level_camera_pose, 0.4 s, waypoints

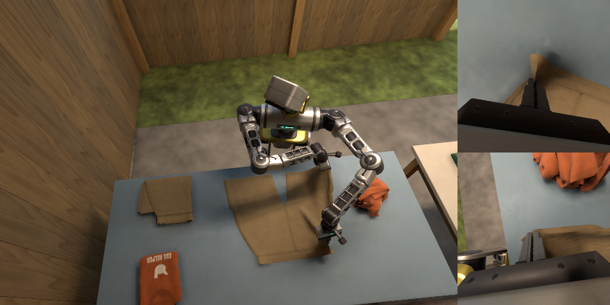R 452 1317 689, 48 88 3, 8 0 -100, 2. L 383 1363 303, 8 95 -29, -97 0 -25, 3. Base. Camera 1426, -6 85 52, 100 6 0
R613829422548588503508500400002 L596841326508595471403500475003 B500500500

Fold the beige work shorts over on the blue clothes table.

R604815421549587504508500400000 L591833325508593465402500479000
